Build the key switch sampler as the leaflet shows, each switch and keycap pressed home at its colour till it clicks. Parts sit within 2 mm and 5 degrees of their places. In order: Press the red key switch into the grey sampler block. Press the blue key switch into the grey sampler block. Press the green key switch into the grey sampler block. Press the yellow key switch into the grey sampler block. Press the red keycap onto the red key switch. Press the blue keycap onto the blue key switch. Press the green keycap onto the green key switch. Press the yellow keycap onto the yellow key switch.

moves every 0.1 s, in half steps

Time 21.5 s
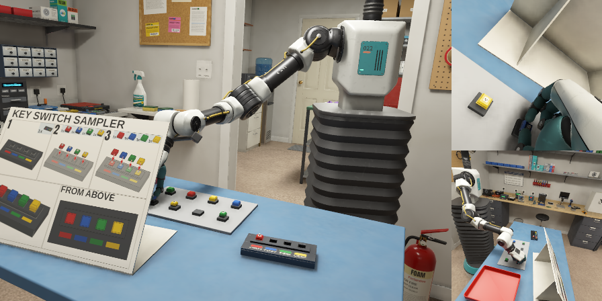C513 R453590474500600500460500408003t518533606i518558607m507544567r491540559l479539553e517530554

R515464492
R529454483m500500497
R551452468500498500500
R570458455m500501498r499501499l500501499
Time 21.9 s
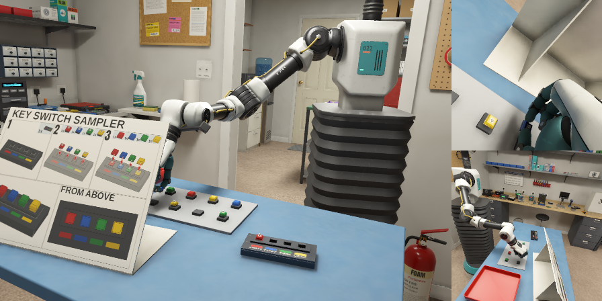C513 R461582469500600500461500408003t518533606i518558607m507544564r491541557l479540552e517530557

R585470445501496498500
R589476440
R591484437500496500500r500502499l500501499
R590490439500496500500
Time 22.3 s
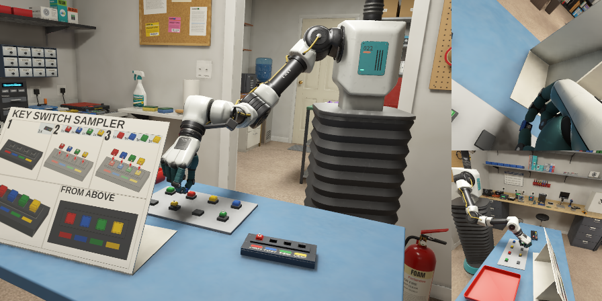C513 R479578456500600500463500407004t518533606i518558607m507545563r490542556l478542551e525536550

R593494438500496500500
R593496438500494500500
R593496438
R592496439500496500500
